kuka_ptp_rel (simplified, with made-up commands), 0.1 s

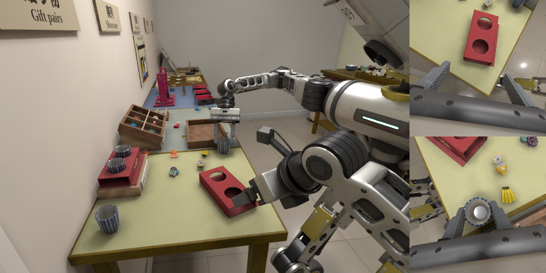R joints 93 114 -94 121 -63 68 -55, 301 -386 874, 31 48 -82, 84 -54 0, 48. L joints 68 28 -58 112 -94 77 -9, 396 -34 930, 4 -64 -77, -100 -7 0, 103. Torso joints 301. Base. Camera 636 265 1248, -33 -84 -44, -92 38 -3

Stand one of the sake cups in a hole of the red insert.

R: PTP_REL {A1 0.24, A2 -0.90, A3 2.95, A4 1.10, A5 0.27, A6 1.19, A7 4.03}
R: GRIP(38.3)
L: PTP_REL {A1 0.02, A2 -0.07, A3 -0.04, A4 -0.10, A5 -0.01, A6 0.01, A7 -0.02}
